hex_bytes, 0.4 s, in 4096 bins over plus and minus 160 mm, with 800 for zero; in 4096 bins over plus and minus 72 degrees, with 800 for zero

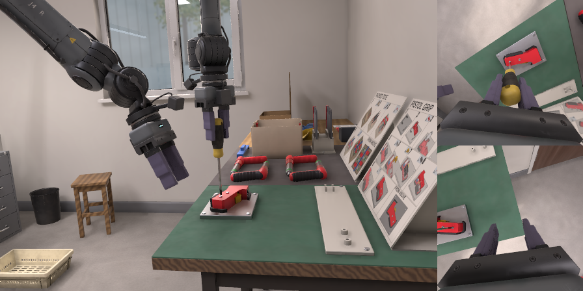R -101 193 749, 40 91 -12, -28 0 -96, 52. L -12 137 951, 0 100 0, 79 0 61, 33. Base. Camera 350, -1 17 99, 100 6 0

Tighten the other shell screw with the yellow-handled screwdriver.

80080080080080080071E8087F77FB7FC7F92FFFEF800800800
